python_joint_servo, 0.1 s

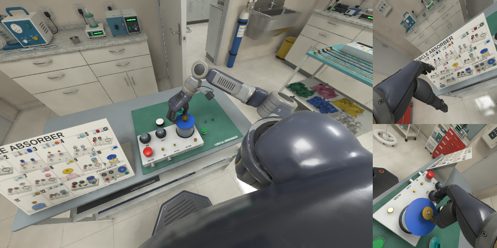R joints 61 73 -80 92 105 -82 -61, 441 -198 157, 0 0 -100, 0 100 0, 37, tips 8 24 123, 24 76 125, 6 76 125, -10 41 66, -21 39 60. L joints -91 -67 146 124 83 -114 16, 321 371 308, 0 0 -100, -100 0 0, 96, tips 15 12 123, 21 -106 124, 4 -106 125, -13 -107 122, -28 -104 102. Torso joints 557. Base. Head -30 54. Camera 98 -35 629, 51 -30 -81, -50 -86 0
right.servo_j([1.066, 1.269, -1.391, 1.613, 1.835, -1.429, -1.068])
right.gripper.move(0.037)
right.move_thumb(0.008, 0.024, 0.123)
right.move_index(0.024, 0.076, 0.125)
right.move_middle(0.006, 0.076, 0.125)
right.move_ring(-0.010, 0.041, 0.066)
right.move_little(-0.021, 0.039, 0.060)
left.servo_j([-1.585, -1.165, 2.547, 2.167, 1.444, -1.986, 0.280])
left.gripper.move(0.096)
left.move_thumb(0.015, 0.012, 0.123)
left.move_index(0.021, -0.106, 0.124)
left.move_middle(0.004, -0.106, 0.125)
left.move_ring(-0.013, -0.107, 0.122)
left.move_little(-0.028, -0.104, 0.102)
torso.move(0.557)
base.move(0.000, 0.000, 0.000)
head.move(-0.528, 0.941)

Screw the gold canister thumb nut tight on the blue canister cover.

right.servo_j([1.131, 1.253, -1.398, 1.691, 1.832, -1.445, -1.055])
right.gripper.move(0.040)
right.move_thumb(0.014, 0.020, 0.125)
right.move_index(0.023, 0.072, 0.125)
right.move_middle(0.006, 0.073, 0.126)
left.servo_j([-1.580, -1.162, 2.551, 2.167, 1.448, -1.988, 0.277])
base.move(0.000, 0.000, -0.001)
